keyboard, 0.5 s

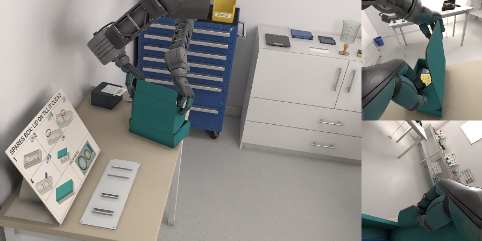R 71 853 1470, -24 93 -28, 65 -6 -76, 0, tips 16 40 123, 24 53 125, 7 52 124, -10 43 56. L -125 855 1581, -3 93 -36, -100 -6 -7, 0, tips 15 -39 123, 23 -52 126, 5 -50 123, -10 -43 56. Base. Camera 1017, 4 52 85, 100 -9 0

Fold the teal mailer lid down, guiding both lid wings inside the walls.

R> a17 f1 w17 i1 q20 j2 L> a9 s4 k1 e15 l2 index 0 -1 1 middle 0 -1 1
